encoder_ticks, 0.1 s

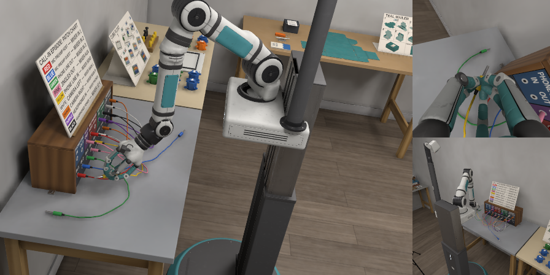R joints -27 50 127 -3 -43 108, 535 254 147, 62 36 -70, 29 -93 -22, 6, tips 0 -9 144, 9 -3 144, 4 7 142, -5 15 146, -12 -9 145. Torso joints 908. Camera 221 1493 1169, 0 -84 -55, -99 -8 13
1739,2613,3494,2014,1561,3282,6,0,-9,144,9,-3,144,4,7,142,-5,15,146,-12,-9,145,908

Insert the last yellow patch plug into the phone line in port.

1720,2601,3489,2143,1572,3266,0,0,-9,143,7,-2,142,4,6,142,-5,6,142,-9,-3,143,908
